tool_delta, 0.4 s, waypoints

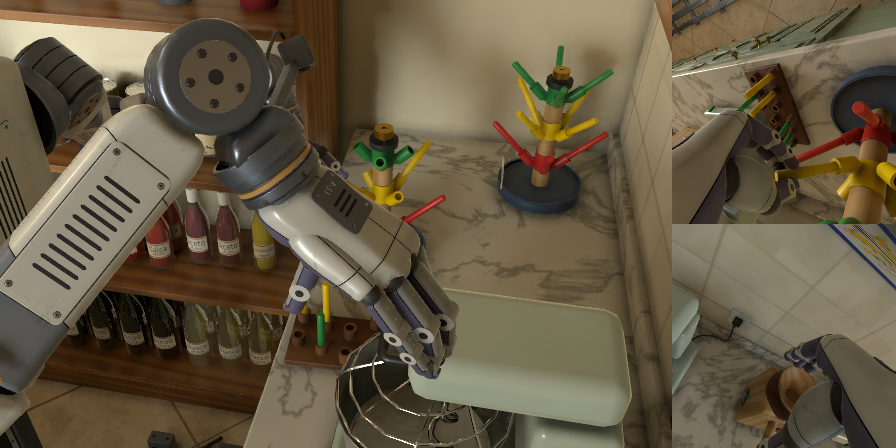R 18 413 391, 0 100 0, 93 0 -36, 96, tips 15 -12 123, 21 106 124, 4 106 125, -13 107 122, -28 104 102. L -4 747 1042, 89 45 -11, 42 -69 59, 5, tips 14 -36 124, 23 -56 125, 6 -56 125, -10 -43 56, -22 -42 51. Base. Camera 969, -1 63 78, 100 1 0

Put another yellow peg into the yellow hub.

R502502501500500500500 L501501498502498501495t504480493i498509497m500510495r500500500l500500500 B500500500
